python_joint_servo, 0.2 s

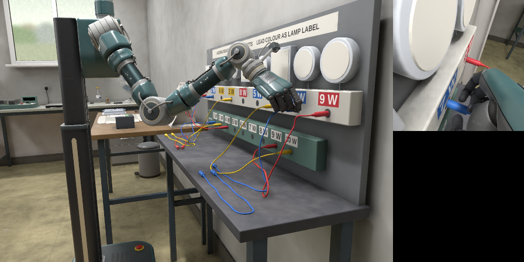R joints 27 24 25 91 -8 -82 63, 570 -544 985, 48 3 -88, 7 -100 0, 10, tips 15 29 106, 17 66 108, 7 43 69, -10 41 60, -22 41 54. Torso joints 752. Base. Camera 123 -1269 1085, 22 96 -18, 97 -23 -3
arm.servo_j([0.464, 0.418, 0.444, 1.584, -0.148, -1.437, 1.101])
arm.gripper.move(0.010)
arm.move_thumb(0.015, 0.029, 0.106)
arm.move_index(0.017, 0.066, 0.108)
arm.move_middle(0.007, 0.043, 0.069)
arm.move_ring(-0.010, 0.041, 0.060)
arm.move_little(-0.022, 0.041, 0.054)
torso.move(0.752)
base.move(0.000, 0.000, 0.000)

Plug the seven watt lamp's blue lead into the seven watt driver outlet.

arm.move_thumb(0.017, 0.029, 0.106)
arm.move_index(0.017, 0.065, 0.108)
arm.move_middle(0.007, 0.044, 0.073)
arm.move_ring(-0.010, 0.039, 0.063)
arm.move_little(-0.022, 0.040, 0.058)
